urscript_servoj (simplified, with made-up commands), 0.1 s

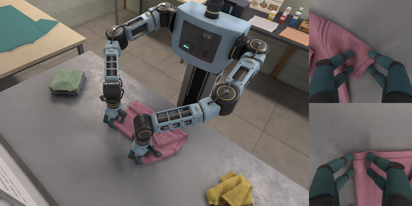R joints 73 25 -88 73 -103 81 48, 539 -123 16, 0 0 -100, -100 0 0, 26, tips 18 -21 131, 19 20 131, -19 21 131, -19 -21 131. L joints 77 9 -93 47 -97 77 40, 587 88 16, 1 0 -100, 100 1 1, 28, tips 19 22 131, 19 -22 131, -19 -22 131, -19 23 131. Torso joints 678. Base. Camera 888 328 787, -56 -38 -74, -64 77 9
right: servoj([1.2715, 0.4419, -1.5307, 1.2689, -1.8051, 1.4050, 0.8395])
right: rq_move(197)
right: set_thumb([0.018, -0.021, 0.131])
right: set_index([0.019, 0.020, 0.131])
right: set_middle([-0.019, 0.021, 0.131])
right: set_ring([-0.019, -0.021, 0.131])
left: servoj([1.3413, 0.1631, -1.6173, 0.8256, -1.6874, 1.3524, 0.6897])
left: rq_move(192)
left: set_thumb([0.019, 0.022, 0.131])
left: set_index([0.019, -0.022, 0.131])
left: set_middle([-0.019, -0.022, 0.131])
left: set_ring([-0.019, 0.023, 0.131])
set_torso([0.678])
set_base([0.000, 0.000, 0.0000])

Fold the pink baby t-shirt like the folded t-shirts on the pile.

right: servoj([1.2669, 0.4356, -1.5328, 1.2550, -1.8068, 1.3985, 0.8328])
right: rq_move(196)
right: set_index([0.019, 0.021, 0.131])
left: servoj([1.3346, 0.1543, -1.6185, 0.8073, -1.6875, 1.3467, 0.6807])
left: rq_move(190)
left: set_ring([-0.019, 0.023, 0.132])
set_base([0.000, 0.000, 0.0001])
